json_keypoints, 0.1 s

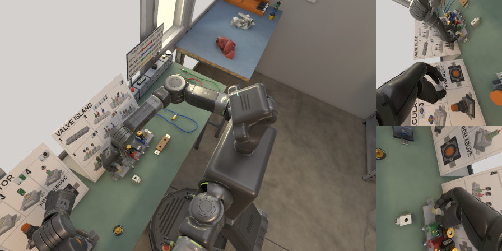R 430 117 65, -23 -25 -94, 64 69 -34, 12, tips 8 33 124, 23 58 124, 6 63 126, -10 40 61, -21 39 56. L 450 394 220, 45 18 -88, -35 94 1, 21, tips 15 -29 124, 24 -65 125, 7 -65 125, -10 -40 66, -21 -39 60. Base. Camera 92 487 1065, 14 -59 -79, -89 -43 17
{"right": {"points": [458.0, 146.6, 177.4, 420.0, 105.6, 70.1, 440.1, 127.4, 59.3], "thumb": [8.2, 33.5, 123.7], "index": [23.4, 57.5, 124.5], "middle": [5.6, 62.5, 125.6], "ring": [-10.0, 40.4, 61.3], "little": [-20.7, 39.4, 55.6]}, "left": {"points": [396.8, 372.8, 325.2, 443.2, 413.4, 220.2, 457.4, 374.8, 219.7], "thumb": [15.3, -28.6, 124.5], "index": [24.3, -64.5, 125.1], "middle": [6.6, -65.1, 125.4], "ring": [-10.0, -40.3, 66.1], "little": [-21.4, -39.3, 59.6]}, "base": [0.0, 0.0, 0.000]}

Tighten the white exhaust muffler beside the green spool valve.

{"right": {"points": [465.7, 138.1, 177.5, 422.5, 111.9, 68.1, 439.2, 121.6, 61.1], "thumb": [21.2, 61.5, 111.6], "index": [21.4, 47.5, 120.5], "middle": [5.2, 46.2, 118.0], "ring": [-10.0, 41.4, 58.3], "little": [-20.7, 39.4, 53.6]}, "left": {"points": [397.0, 372.5, 324.8, 443.3, 413.0, 219.8, 457.5, 374.6, 219.2], "thumb": [16.0, -28.7, 124.5], "index": [24.3, -64.9, 125.4], "middle": [5.8, -64.4, 125.7], "ring": [-10.1, -40.0, 65.7], "little": [-21.2, -39.3, 59.7]}}
